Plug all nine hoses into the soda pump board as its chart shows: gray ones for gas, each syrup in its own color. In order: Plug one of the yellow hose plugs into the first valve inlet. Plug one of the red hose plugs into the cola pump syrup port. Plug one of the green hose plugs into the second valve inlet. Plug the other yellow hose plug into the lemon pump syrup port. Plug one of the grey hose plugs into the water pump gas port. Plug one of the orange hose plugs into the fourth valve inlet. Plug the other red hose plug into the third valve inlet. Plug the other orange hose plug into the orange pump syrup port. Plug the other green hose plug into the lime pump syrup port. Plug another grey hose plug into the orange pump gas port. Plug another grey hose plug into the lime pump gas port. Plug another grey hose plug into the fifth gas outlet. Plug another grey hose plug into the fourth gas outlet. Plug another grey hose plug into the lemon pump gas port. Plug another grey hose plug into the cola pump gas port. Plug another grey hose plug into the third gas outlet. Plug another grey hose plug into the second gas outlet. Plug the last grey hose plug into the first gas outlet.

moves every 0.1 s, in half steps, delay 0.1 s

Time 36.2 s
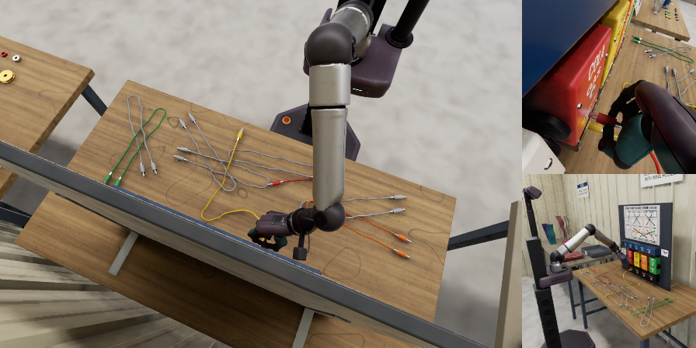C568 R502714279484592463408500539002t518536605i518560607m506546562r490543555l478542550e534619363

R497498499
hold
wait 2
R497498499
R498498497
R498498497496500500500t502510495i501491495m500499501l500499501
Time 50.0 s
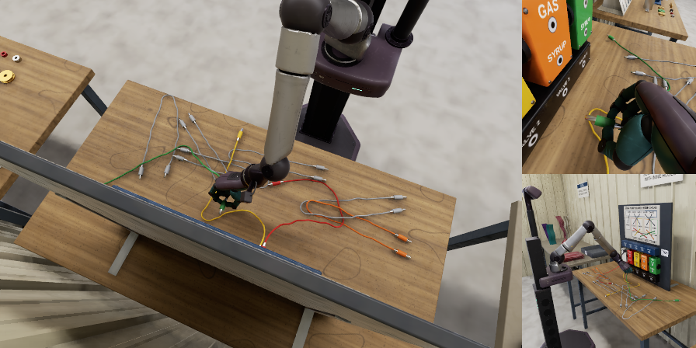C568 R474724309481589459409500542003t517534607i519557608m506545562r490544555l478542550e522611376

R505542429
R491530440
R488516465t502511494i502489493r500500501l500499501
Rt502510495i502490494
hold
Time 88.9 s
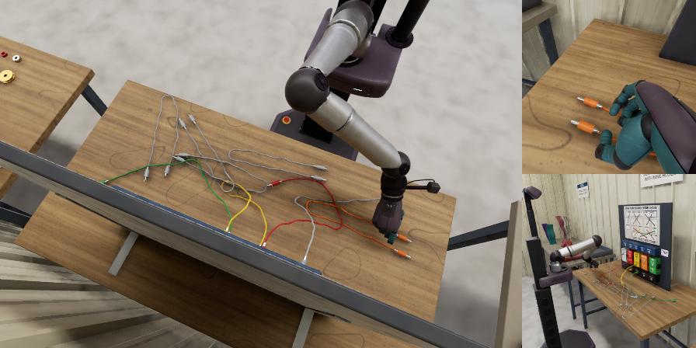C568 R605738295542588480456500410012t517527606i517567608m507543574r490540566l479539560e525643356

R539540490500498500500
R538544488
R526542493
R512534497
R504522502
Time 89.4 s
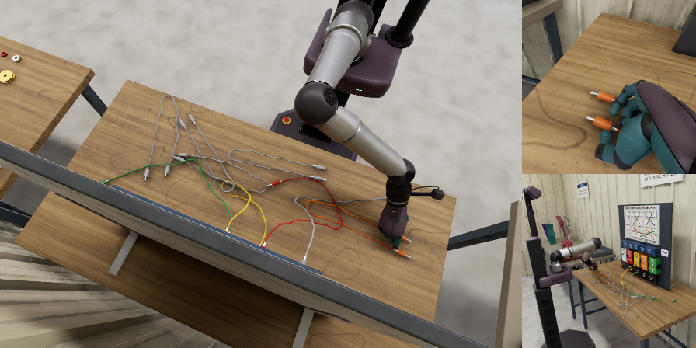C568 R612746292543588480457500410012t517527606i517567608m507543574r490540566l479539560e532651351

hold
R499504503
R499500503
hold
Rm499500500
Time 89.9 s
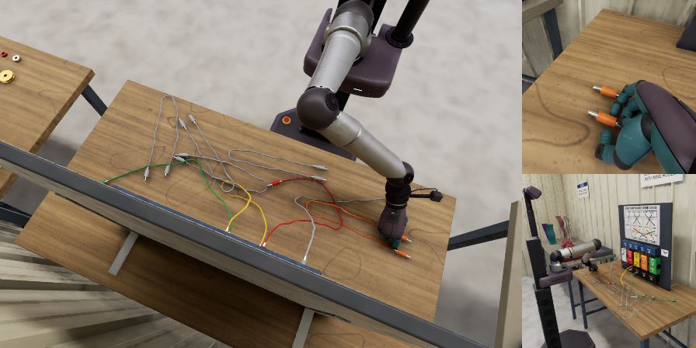C568 R613750292543588480457500410012t517527606i517567608m507543574r490540566l479539560e533653351

hold
hold
hold
Rm500501501
Rt500505500i500495500
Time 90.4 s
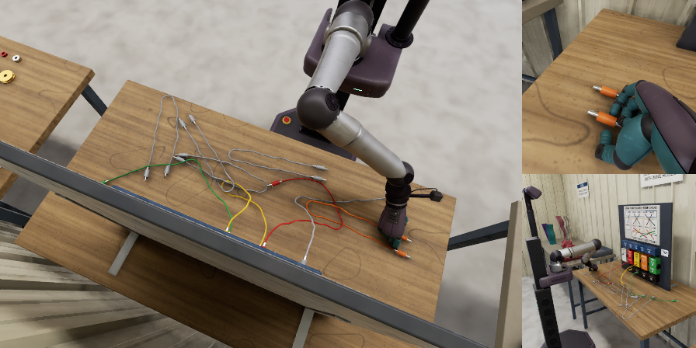C568 R613750292543588480457500410012t517527606i517567608m506543574r490540566l479539560e533653351

Rm500500501
hold
Ri500499500
Rt500501500i500501500
Rt500501500
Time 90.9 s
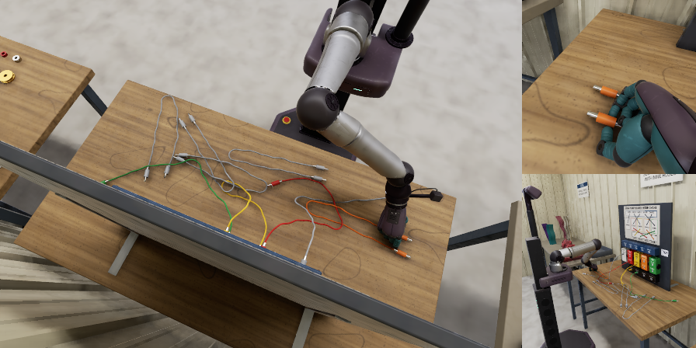C568 R613750292543588480457500410006t518532606i518563608m506543574r490540566l479539560e533653351

Rt500502500
Rt500503500
Rt500503500
hold
hold
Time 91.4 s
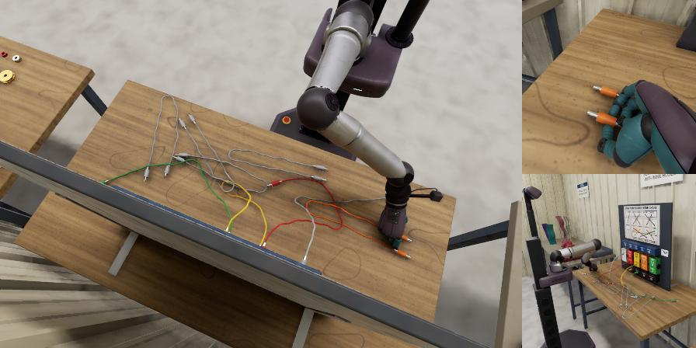C568 R613750292543588480457500410003t518535606i518564608m506543574r490540566l479539560e533653351

Rt500499499i500497499
Rt501503497i501493497m500500497r500501498l500500498
Rt501507495i502489495r500500497l501500497
Rt501508495m500500497
Rt500505498i501494498m501500497r500500497l501501497
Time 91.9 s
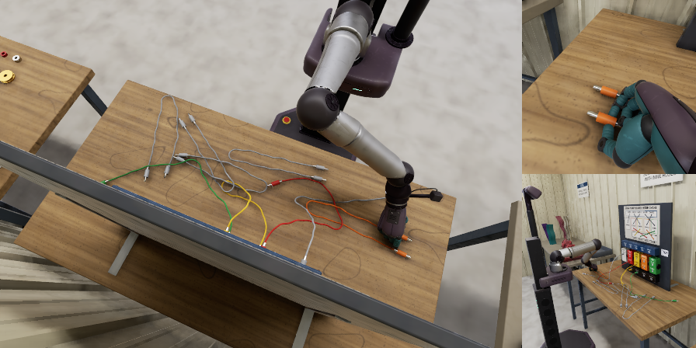C568 R613750292543588480457500410001t518536605i518561607m506543572r490541564l479539558e533653351

Rt500502499i500497499m501500497r500500497
Rt500502500m500500497l500500498
Rm500500497r500500497l500500498
Rt501504499m500500497l500500498
R498494501t501506498i501495498m500500497r500501497l500501498
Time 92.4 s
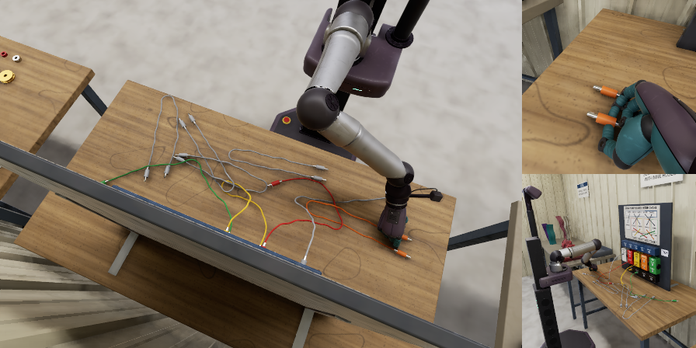C568 R613750292543588480457500410002t518535606i518561607m506543568r490540560l479539555e533653351

R499476503t501509496i501492497l500501498e499488503
R499454503498502501500i502492496m500501498e493470507
R499424503498506501500i502491496r499501498e497448511
R494404506500512500500l500501499e496432517
R469394519500522500500m500501499e486420527
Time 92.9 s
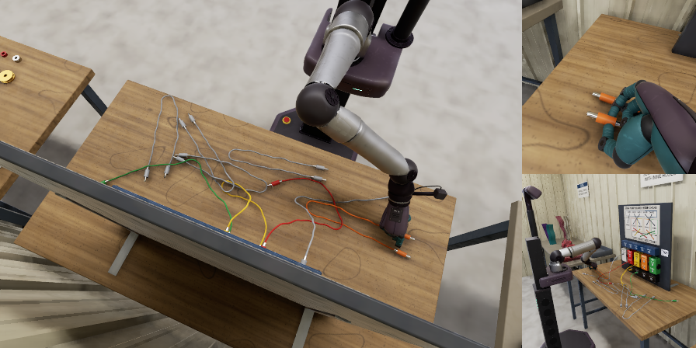C568 R613743292542588479456499410001t518536605i519561607m507544564r490541557l479541552e532649352

R441398537501528502500t501510495i501491495r500502499e469416541
R413410552501530502500t501512494i501489494e451420554
R399422561500530500500t502514493i502487493e442424565
R390430566500530500500t502515491i503485491e441426575
R388434566500530500500t503517490i504483490e442428584
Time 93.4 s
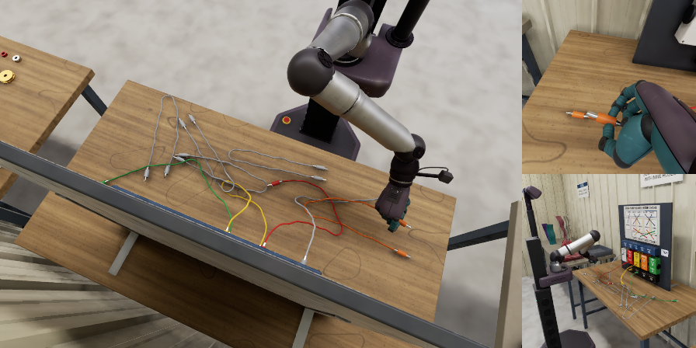C568 R599722300537588471439499421001t518537605i518561607m507545563r490543556l478542551e524631361

R386438567503530501500t503519488i504481488e444432592
R382444564503530501500e448434598
R377454560500532500500i504482489e451442602
R372464556500532500500e454450604
R368478552500530500500e456462603
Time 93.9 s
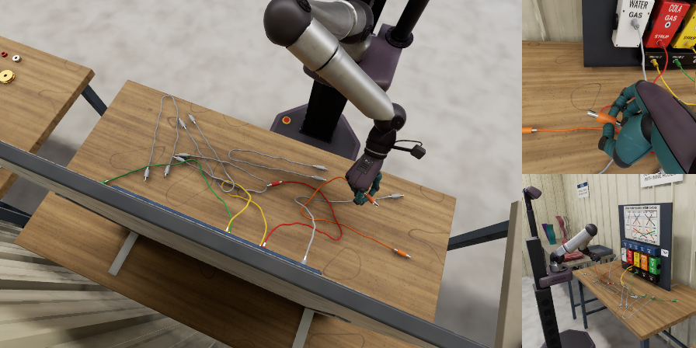C568 R573708313529589464422500437000t518537605i518560607m507545563r490543556l478542551e512615382

R365490549501530502500e458472599
R363498546500530500500t502515492i503485492m500500499l500501499e463480596
R364500543500530500500t501510495i502489494m500501498r500501499e470484595
R364500543500530500500t501507497i502492496e476486593
R364502543501530502500m500500499e483488589
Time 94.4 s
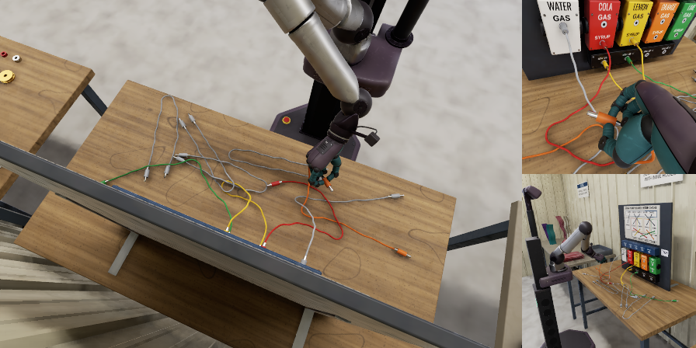C568 R543706323520588458410500457001t518537605i518560607m507545562r490543556l478542551e503609405

R364502543501530502500m500499501e485492582
R364504538501530502500e487496574
R364510531500530500500e485504559
R362516521500532500500e482514542
R362524509500532500500e476526522
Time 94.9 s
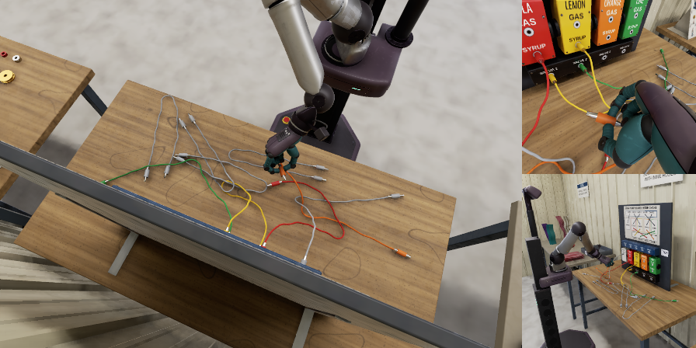C568 R512707332509589455402500479001t518536606i519561608m507545562r490544555l478543550e499608423

R362532499501530502500e470536505
R364538491501530502500t501509495i501490495r500499501e468544490
R367540487501530502500t501512494i501488494l501499501e467550481
R367540484499530503500t502514492i502487492e467552478
R367540484498530501500t502515491i503485491e470554474
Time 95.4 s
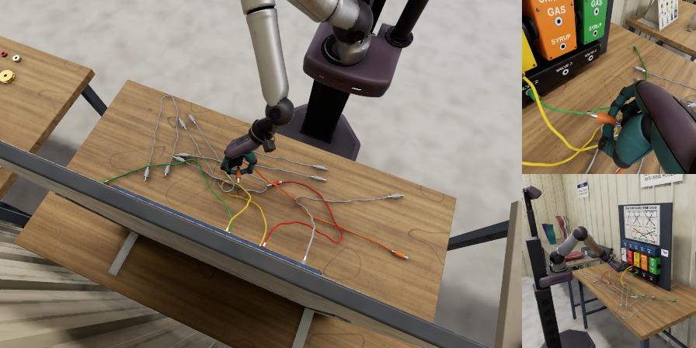C568 R480714331499589455400500503001t518537605i518560607m507545562r490543556l478542550e492616424

R367540484498530501500t502517490i503483490e472556470
R367538484500530500500t502519489i503482488e474560467
R369540479501530502500e476566458
R373540474501528502500e478572450
R391542458501522502500t503518489
